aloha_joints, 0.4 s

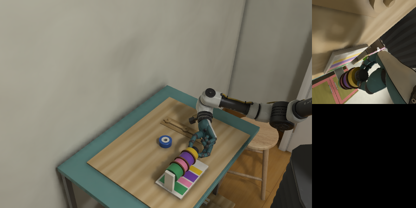R joints 19 30 80 101 -100 158, 468 -202 93, 49 87 0, -73 41 -55, 28, tips 13 24 124, 24 67 125, 6 68 125, -10 42 58, -21 41 53. Torso joints 386. Base. Camera 501 689 1021, 11 -78 -62, -99 -15 2
[0.331, 0.526, 1.402, 1.755, -1.751, 2.766, 0.29, 0.013, 0.024, 0.124, 0.024, 0.067, 0.125, 0.006, 0.068, 0.125, -0.010, 0.042, 0.058, -0.021, 0.041, 0.053, 0.386, 0.000, 0.000, 0.000]

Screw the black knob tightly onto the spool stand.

[0.110, 0.555, 1.786, 1.430, -1.407, 2.397, 0.37, 0.013, 0.020, 0.124, 0.024, 0.070, 0.125, 0.006, 0.070, 0.125, -0.010, 0.042, 0.058, -0.021, 0.041, 0.053, 0.386, 0.000, 0.000, 0.000]
